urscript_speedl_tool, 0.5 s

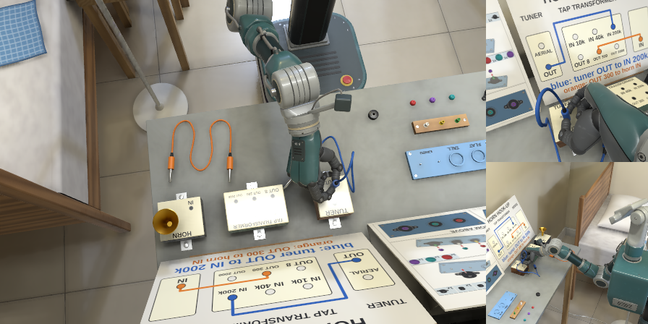R 157 773 172, 63 71 -31, -45 1 -89, 3, tips 17 33 107, 18 57 109, 7 45 63, -10 43 56, -22 41 51. Camera 835, -3 96 28, 100 3 0

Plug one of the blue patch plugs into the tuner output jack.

speedl(in_tool([0.000, 0.000, 0.000, 0.00, 0.00, 0.00]), a=5)
rq_move(228)
set_thumb([-0.002, -0.031, 0.010])
set_index([-0.006, 0.034, 0.011])
set_middle([0.000, 0.001, 0.003])
set_ring([0.000, -0.001, 0.002])
set_little([0.000, 0.000, 0.002])
